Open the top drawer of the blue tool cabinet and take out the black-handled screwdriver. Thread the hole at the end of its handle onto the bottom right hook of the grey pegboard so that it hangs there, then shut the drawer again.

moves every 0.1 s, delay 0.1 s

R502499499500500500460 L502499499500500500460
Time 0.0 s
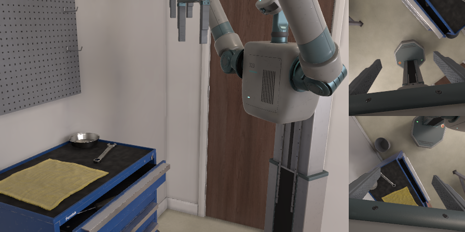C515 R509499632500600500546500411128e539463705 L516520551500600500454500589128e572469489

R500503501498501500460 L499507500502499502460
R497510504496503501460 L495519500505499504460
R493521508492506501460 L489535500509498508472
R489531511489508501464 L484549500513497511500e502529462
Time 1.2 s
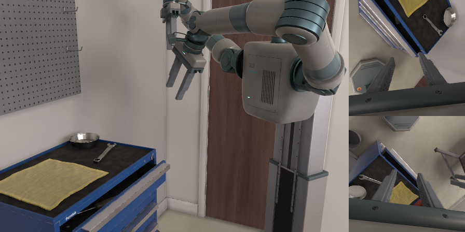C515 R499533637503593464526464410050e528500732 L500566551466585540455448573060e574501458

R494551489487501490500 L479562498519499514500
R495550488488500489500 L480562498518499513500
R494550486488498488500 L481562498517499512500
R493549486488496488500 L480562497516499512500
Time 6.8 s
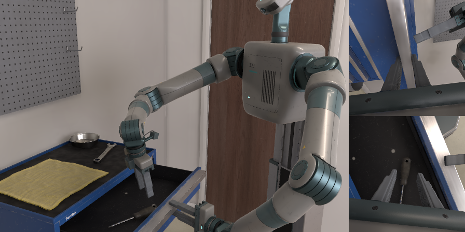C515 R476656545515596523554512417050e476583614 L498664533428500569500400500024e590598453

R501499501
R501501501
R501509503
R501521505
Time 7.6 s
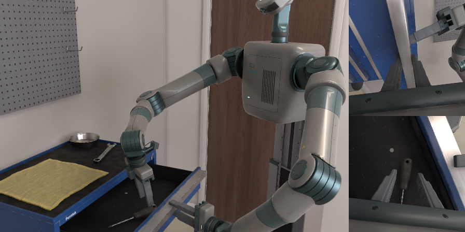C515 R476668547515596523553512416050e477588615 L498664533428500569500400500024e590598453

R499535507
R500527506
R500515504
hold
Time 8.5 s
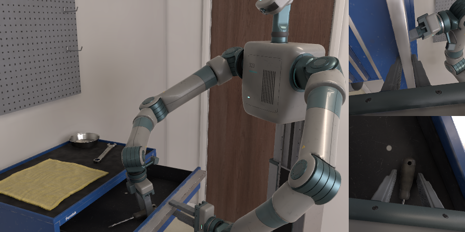C515 R475681550514596523553512416034e481595616 L498664533428500569500400500024e590598453

R500499501500500500490
R500499501500500500490
R500499501500500500490
hold
hold
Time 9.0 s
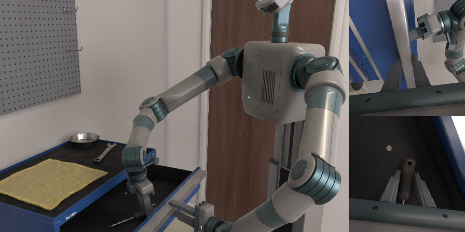C515 R475681550514596523553512416032e481595615 L498664533428500569500400500024e590598453

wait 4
R500499502
hold
hold
R501487502498502501500
R501474502496505501500
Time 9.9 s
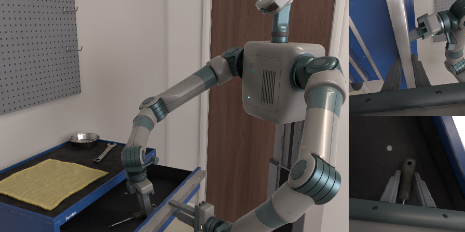C515 R475681550514596523553512416032e481595616 L498664533428500569500400500024e590598453

R502457501492511502500
R505447501490516502500e485488535
R507439503489520502500
R508435506489521501500
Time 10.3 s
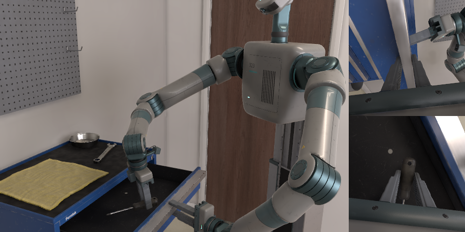C515 R476670550514598515544507411032e476591624 L498664533428500569500400500024e589598453

R506434510490522500500
R504436515491522500500
R500440519492523500500
R495442523492523500500
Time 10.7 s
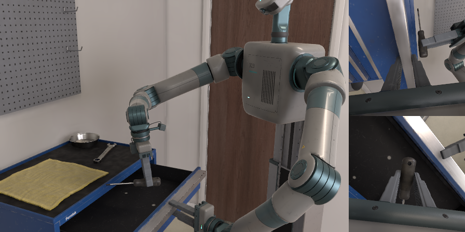C515 R478648553513599499520496402031e472585639 L498664533428500569500400500024e589598453

R490445526492523500500
R487447529493523500500
R484450531493524501500
R482452531494524501500
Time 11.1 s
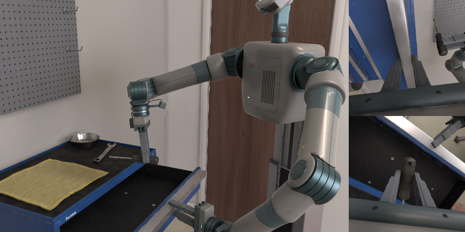C515 R475629561510598486493486401031e470579654 L498664533428500570500400500024e589598453

R480454532494524501500
R480456532494523500500
R479457533494523501500
R479458533494523501500
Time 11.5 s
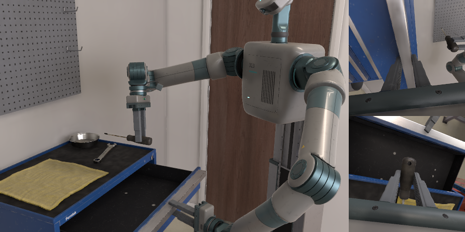C515 R468613572504597476465479409031e470572669 L498664533428500570500400500024e589598453

R479459533494523501500
R479461532493523501500
R478462532493524501500
R478462532493524501500
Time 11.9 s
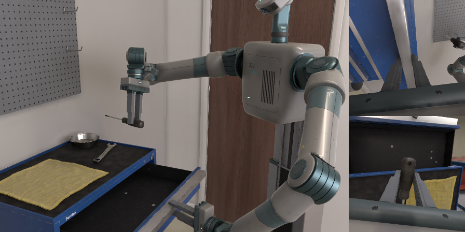C515 R461599583495595469442472423031e473565683 L498664533428500570500400500024e589598453

R477463531494524501500
R478464531494523502500
R478465530494523502500
R478466530494523502500
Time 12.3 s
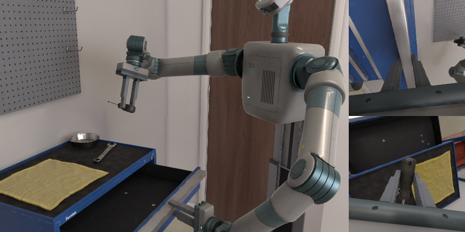C515 R452586595483592464422465448031e478558697 L498664533428500570500400500024e589598453

R478466530493524501500
R478468530493524501500
R479468529493524502500
R480469529494523502500
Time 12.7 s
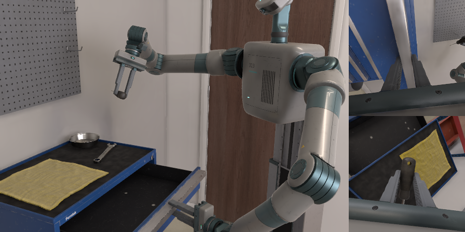C515 R445576604473589463412461471031e481555703 L498664533428500570500400500024e589598453

R480469528494523502500
R480470528493523501500
R480470527493523501500
R481470527493524501500
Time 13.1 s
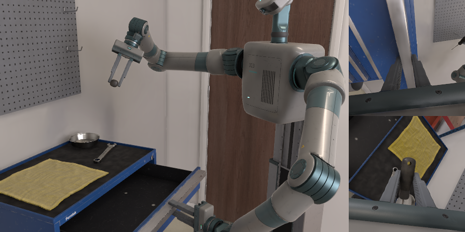C515 R438566614461585465409459499031e484551708 L498664533428500569500400500024e589598453

R481471527493524502500
R481471527493524502500
R481472527493523502500
R482472526493523501500
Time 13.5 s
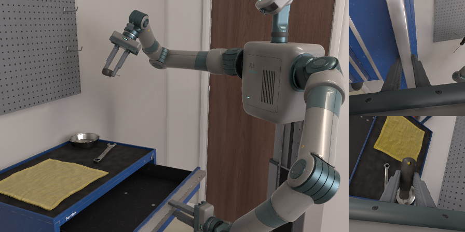C515 R430555625450582471415459532031e486548711 L498664533428500569500400500024e589598453

R482472526493523501500
R482473526494524501500
R483474526494524502500
R484475525494524502500
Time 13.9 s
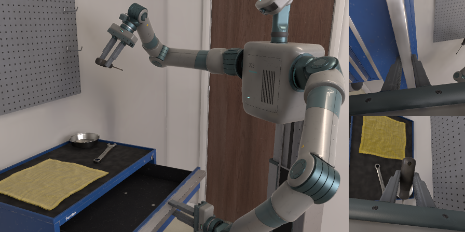C515 R424547633443579478425462554031e486546710 L498664533428500569500400500024e589598453

R485476525493524502500e497489495
R486477525493523501500e500484499
R487479524493523501500e499483497
R488480523493523501500e499483497
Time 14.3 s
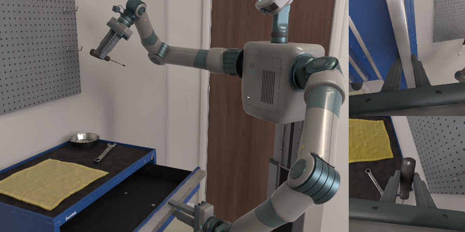C515 R418539642437577489444466576031e485542709 L498664533428500569500400500024e589598453

R490482520493524501500e498482495
R491484518493524501500e499481496
R493486516493524501500e498482494
R494488515493523501500e499482495
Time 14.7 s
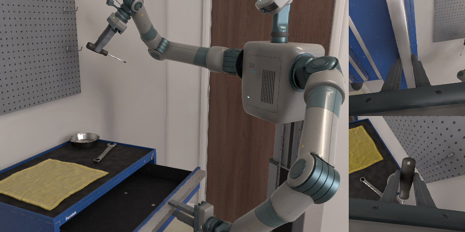C515 R413534650435576500468473591031e486536709 L498664533428500569500400500024e589598453

R496490513493523501500e499481494
R497492512493523501500e501479496
R498493510493523501500e500479494
R498494509493523501500e500478493
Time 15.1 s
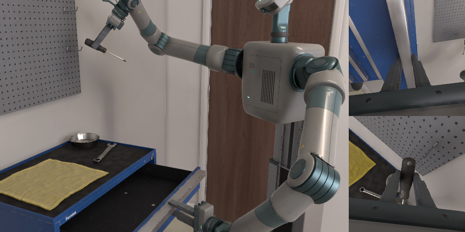C515 R411530655436576511495481598031e486530708 L498664533428500569500400500024e589598453

R499496507494523501500e499479491
R499497506494524500500e499477489
R496499505494523500500e497478486
R491499505493521500500e496480485
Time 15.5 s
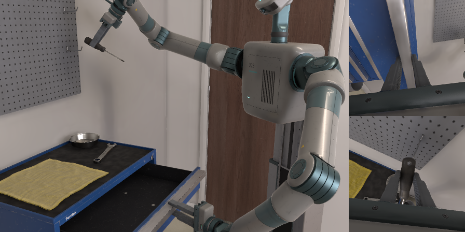C515 R410530658440577523522489597031e486522705 L498664533428500569500400500024e589598453

R485501507495517501500e496485487
R483501508496512501500e496491489
R487501507e497496493
R494499503499503500500
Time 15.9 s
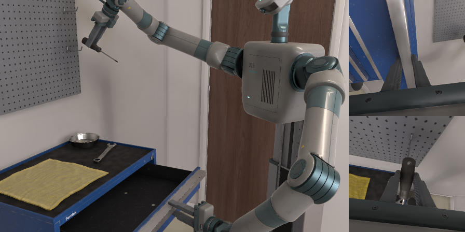C515 R405530660446578530543495590031e485516702 L498664533428500569500400500024e589598453

hold
hold
hold
hold
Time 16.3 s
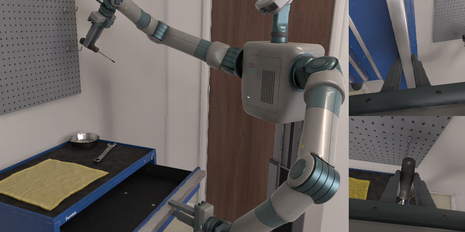C515 R403530661447579531545496589031e485516701 L498664533428500569500400500024e589598453

hold
R503498499
R504498498
hold
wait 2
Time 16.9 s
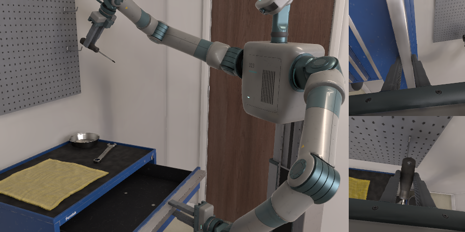C515 R403530660447579531545496589031e485516701 L498664533428500569500400500024e589598453

R502498499
hold
R502499499
R503502499499499499500
R503504499
R502505500
R500505500
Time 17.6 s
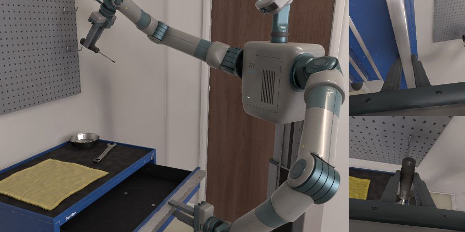C515 R404531660447579530545496589031e485516701 L498664533428500569500400500024e589598453

R499504500
R499504500
R499504501
R500505501
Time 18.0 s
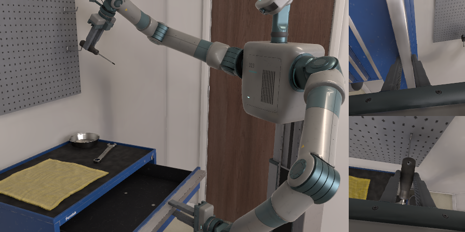C515 R403533660447580530544496590031e485517701 L498664533428500569500400500024e589598453

R500505501
R499505501
R499504501
R499504501
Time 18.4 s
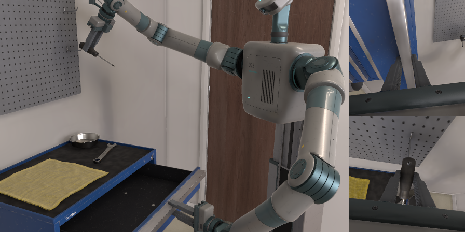C515 R402536661447580530544496590031e485519702 L498664533428500569500400500024e589598453

R499504501
R499504501
R499504501
R499504501
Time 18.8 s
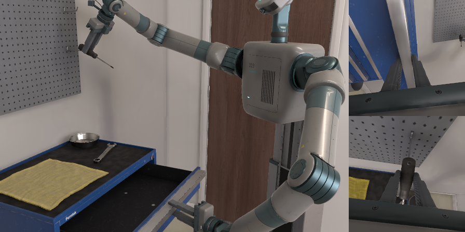C515 R401538662447580530544496590031e485520702 L498664533428500569500400500024e589598453

R499504501
R500504501
R500505500
R499507501
